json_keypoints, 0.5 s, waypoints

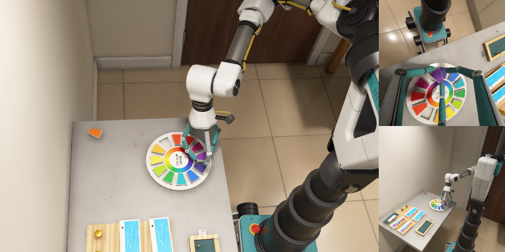R 334 -148 60, -11 34 -94, 75 64 14, 37, tips 0 -28 199, 16 9 198, -24 15 200. Base. Camera 510 485 1251, -9 -53 -84, -100 3 9
{"arm": {"points": [347.4, -188.0, 172.4, 313.0, -166.0, 56.0, 355.6, -129.5, 64.2], "thumb": [0.0, -27.9, 199.3], "index": [15.6, 9.4, 197.6], "middle": [-23.8, 14.9, 199.5]}, "base": [0.0, 0.0, 0.000]}

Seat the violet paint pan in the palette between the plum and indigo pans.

{"arm": {"points": [343.6, -205.7, 154.1, 320.4, -169.0, 40.3, 355.8, -148.0, 47.5], "thumb": [0.0, -24.0, 198.5], "index": [16.2, 9.5, 197.6], "middle": [-18.9, 9.1, 198.1]}, "base": [-0.1, -0.2, 0.000]}
